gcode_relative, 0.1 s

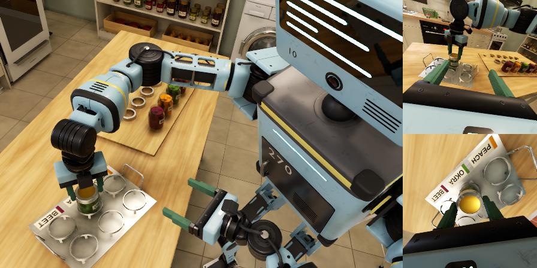R 577 -268 92, -1 -1 -100, -100 9 1, 59. L 406 -83 200, 42 -89 -17, -91 -42 0, 92. Base. Camera 648 208 786, -48 -53 -70, -83 54 16

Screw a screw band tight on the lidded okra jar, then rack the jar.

T1 G91 G1 X0.2 Y0.1 Z-0.7 A-0.1 B-0.1 C0.0 S74.4
